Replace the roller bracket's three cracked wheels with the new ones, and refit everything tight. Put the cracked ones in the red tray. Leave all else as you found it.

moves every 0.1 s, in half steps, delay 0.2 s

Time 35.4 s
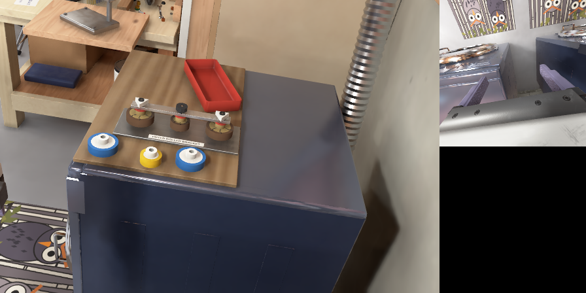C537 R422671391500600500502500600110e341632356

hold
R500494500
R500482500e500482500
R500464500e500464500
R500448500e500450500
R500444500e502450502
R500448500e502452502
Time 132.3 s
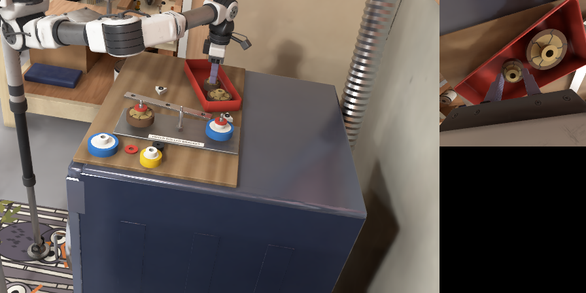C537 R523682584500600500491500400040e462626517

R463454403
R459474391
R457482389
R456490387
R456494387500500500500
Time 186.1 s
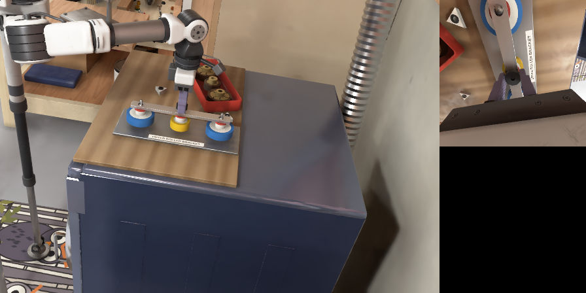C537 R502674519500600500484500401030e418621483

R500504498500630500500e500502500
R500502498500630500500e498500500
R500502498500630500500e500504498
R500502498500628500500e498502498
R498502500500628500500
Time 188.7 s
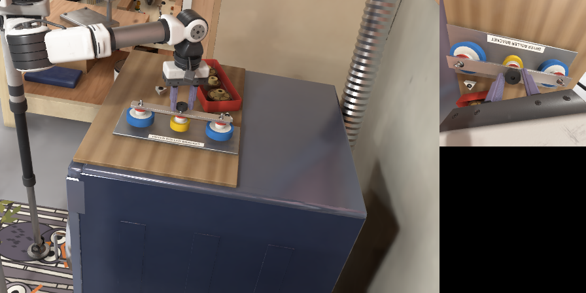C537 R501674519500600500410500457038e419625482

R500502500500376500500
R500502500500376500500e502510498
R500500500500376500500e498498500
R498498500500376500500
R500500500500376500500e500500500
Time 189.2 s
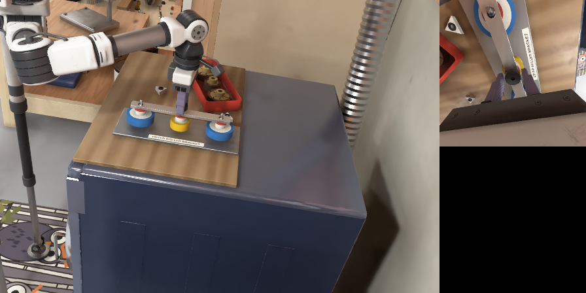C537 R502674519500600500495500400038e421631481

R500502500500376500500e498496500
R500500500500376500500
R500500500500374500500e500508498
R500500500500374500500e496494500
R500500500500376500500
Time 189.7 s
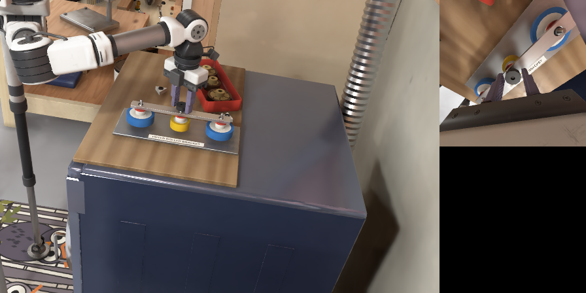C537 R501674519500600500585500448038e420631481

R500498500500376500500e504506500
R500500500500376500500e502496502
R500500498500376500500
R500500500500376500500e504506500
R500500500500376500500e502496502
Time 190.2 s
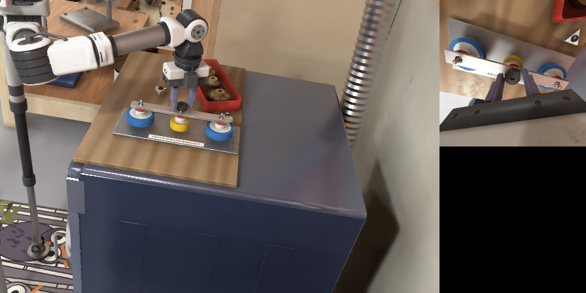C537 R501674519500600500586500550038e421631481

R500502500500376500500
R500500500500390500500e502504500
R500500500500414500500
R500500500500446500463
R500500500500474500500
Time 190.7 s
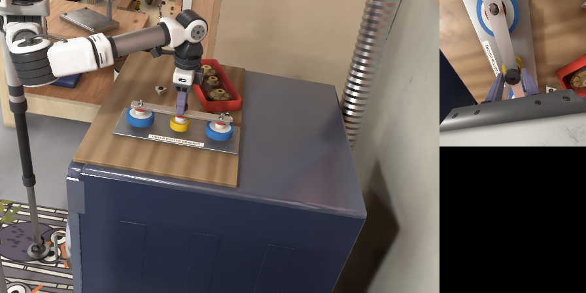C537 R501674519500600500503500600038e421632480

R500500500
hold
hold
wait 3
R500500500500528500500
R500500500500558500500
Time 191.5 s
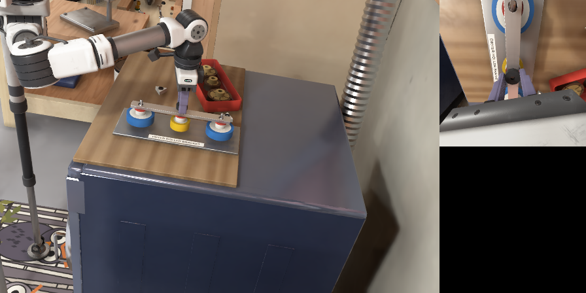C537 R501674519500600500486500599030e421633480

R500500500500592500500
R500500500500612500500
R500500500500622500500
R500500500500624500500
R500500500500626500500
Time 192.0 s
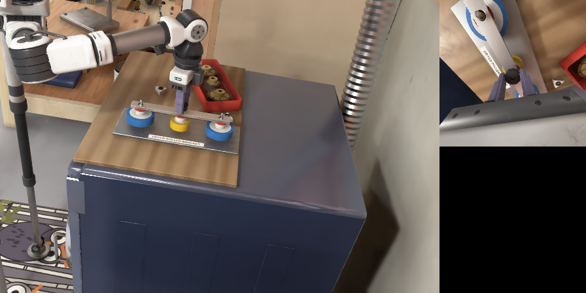C537 R501674519500600500540500592030e420630481

R500500500500626500500e492462510
R500500500500626500500
R500500500500626500500e496478506
R500500500500626500500e500494502
R500500500500624500500e500498500
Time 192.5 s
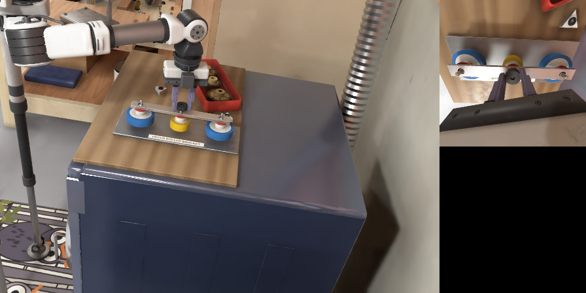C537 R501674519500600500600500507030e418621483

R500500500500624500500e500504498
R500500500500626500500
R500500500500626500500e500506498
R500500500500626500500
R500500500500626500500e502510498
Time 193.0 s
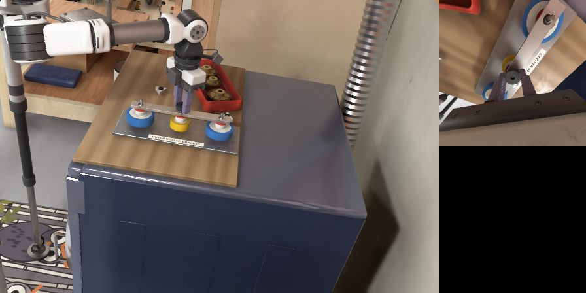C537 R501674519500600500554500416030e418620483

R500500500500626500500e498504498
R500500500500626500500
R500500500500626500500e500500500
R500500500500626500500
R500500500500626500500e502510496
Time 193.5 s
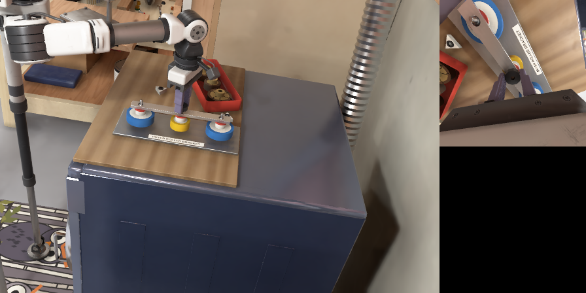C537 R501674519500600500450500413030e418620483

R500500500500626500500e500500500
R500500500500626500500e502508498
R500500500500626500500e500502500
R500500500500620500500
R500500500500598500500
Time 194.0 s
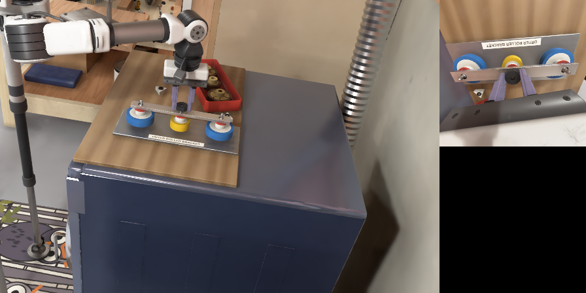C537 R501674519500600500400500504030e418621483

R500500500500572500500
R500500500500540500500
hold
hold
hold
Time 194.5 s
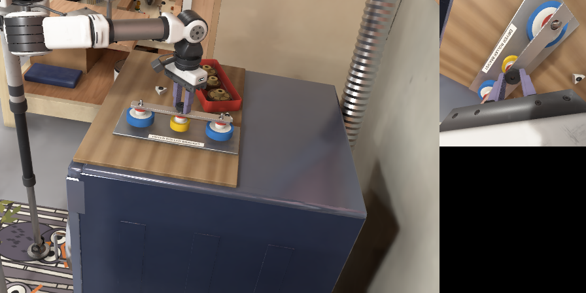C537 R501674519500600500429500571030e417617484

R500500500500500500510
R500500500500500500508
hold
hold
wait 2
R500500500500482500500
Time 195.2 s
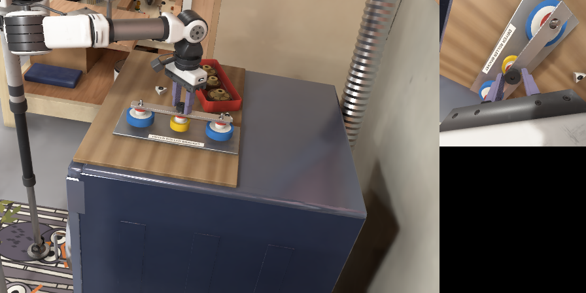C537 R501674519500600500430500572038e417617484

R500500500500450500500
R500500500500418500500
R500500500500394500500e508538488
R500500500500380500500
R500502500500376500500
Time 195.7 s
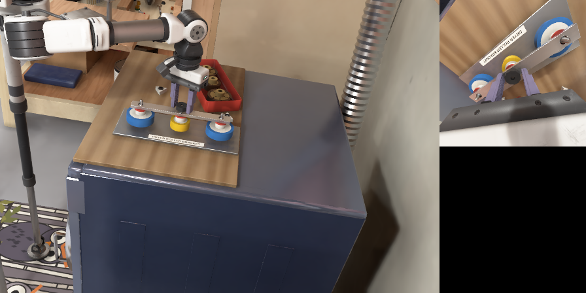C537 R501674519500600500408500539038e418619483

R500500500500376500500
R500500500500376500500
R500500500500376500500
R500500500500376500500
R500500500500376500500e502508498
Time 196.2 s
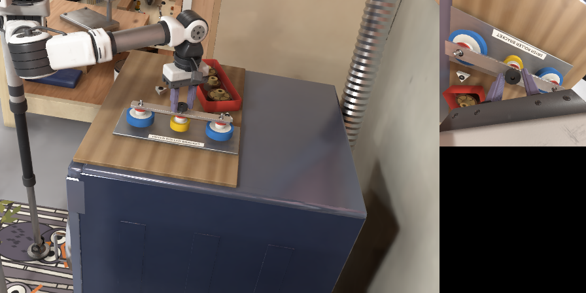C537 R501674519500600500421500438038e420628481

R500500500500376498500e500500500
R500500500500376500500
R500502500500376500500e500500500
R500500500500376500500e498494500
R500500500500376500500
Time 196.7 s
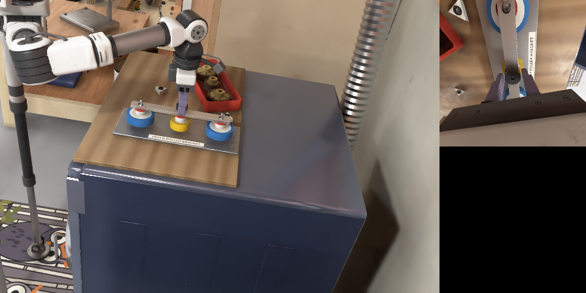C537 R501674519500600500517500401038e420631481

R500500500500376500500e502504500
R500502500500376500500e496496500
R500500500500376500500
R500498500500376500500
R500500500500376500500e498496500
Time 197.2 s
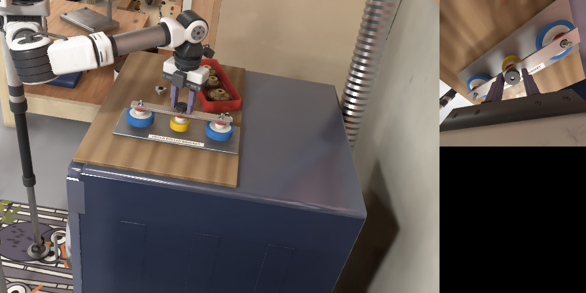C537 R501674519500600500595500467038e420631481

R500500500500376500500
R500500500500376500500
R500500500502374500500e502496502
R500502498500374500500
R500498498500376500500
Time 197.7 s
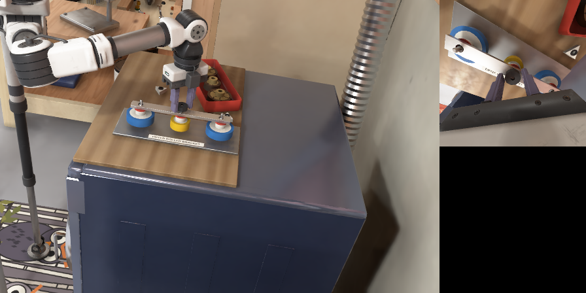C537 R501674519500600500574500568038e421633480

R500500502500390500500
R502500500500414500500
R500502500500446500463
R498500500500474500500
hold
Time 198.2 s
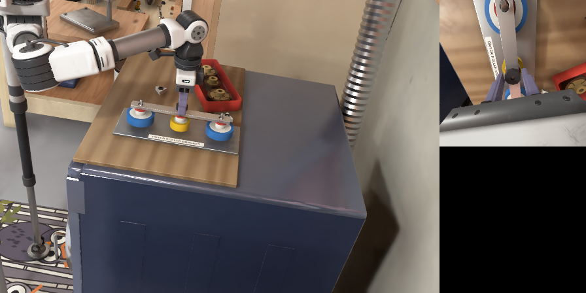C537 R502674519500600500491500600038e421635480

R500500500
hold
hold
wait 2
R500500500500528500500
R500500500500560500500
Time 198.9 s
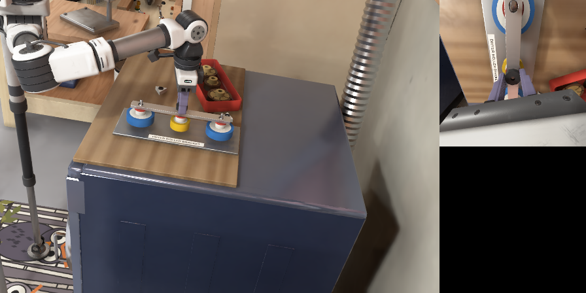C537 R501674519500600500485500599030e421635480

R500500500500592500500e494472504
R500500500500612500500
R500500500500622500500
R500500500500624500500
R500500500500626500500
